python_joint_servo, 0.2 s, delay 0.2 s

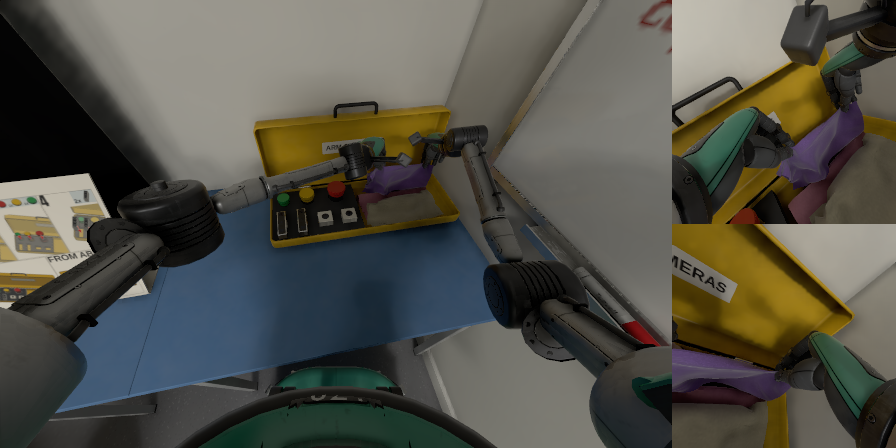R joints 47 13 -8 65 9 -56 9, 715 -283 879, 21 -2 -98, 97 -10 21, 0, tips 15 42 126, 20 54 126, 3 51 126, -13 47 122, -28 49 110. L joints 74 4 -84 59 17 -35 76, 676 -132 900, 34 -32 -88, -89 19 -41, 0, tips 15 -43 125, 23 -53 126, 4 -51 125, -13 -46 122, -28 -49 110. Torso joints 268. Base. Head 0 46. Camera 123 0 1315, 62 0 -78, 0 -100 0
right.servo_j([0.813, 0.234, -0.143, 1.139, 0.158, -0.985, 0.156])
right.gripper.move(0.000)
right.move_thumb(0.015, 0.042, 0.126)
right.move_index(0.020, 0.054, 0.126)
right.move_middle(0.003, 0.051, 0.126)
right.move_ring(-0.013, 0.047, 0.122)
right.move_little(-0.028, 0.049, 0.110)
left.servo_j([1.289, 0.072, -1.472, 1.023, 0.297, -0.605, 1.331])
left.gripper.move(0.000)
left.move_thumb(0.015, -0.043, 0.125)
left.move_index(0.023, -0.053, 0.126)
left.move_middle(0.004, -0.051, 0.125)
left.move_ring(-0.013, -0.046, 0.122)
left.move_little(-0.028, -0.049, 0.110)
torso.move(0.268)
base.move(0.000, 0.000, 0.000)
head.move(0.000, 0.802)

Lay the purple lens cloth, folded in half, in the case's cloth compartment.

right.servo_j([0.748, 0.251, -0.130, 1.219, 0.172, -1.011, 0.160])
right.move_thumb(0.017, 0.067, 0.116)
right.move_index(0.019, 0.040, 0.121)
right.move_middle(0.004, 0.043, 0.123)
right.move_little(-0.028, 0.050, 0.110)
left.servo_j([1.276, 0.091, -1.495, 1.095, 0.271, -0.664, 1.381])
left.move_thumb(0.017, -0.063, 0.116)
left.move_index(0.020, -0.040, 0.121)
left.move_middle(0.004, -0.046, 0.123)
left.move_little(-0.028, -0.048, 0.110)
